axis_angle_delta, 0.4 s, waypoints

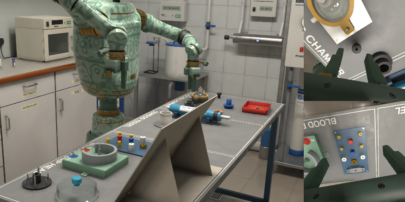R 308 -480 224, 0 0 -100, 0 100 0, 110. L 412 188 101, 0 0 -100, 63 -78 -1, 44. Base. Camera 1057 -1883 601, -38 89 -26, 92 40 3

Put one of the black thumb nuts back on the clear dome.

right position: 0.0 0.0 0.0
left position: -0.3 -1.5 -5.6; rotation: -0.02 -0.01 1.00 16.7
base: 0.0 0.0 0.0
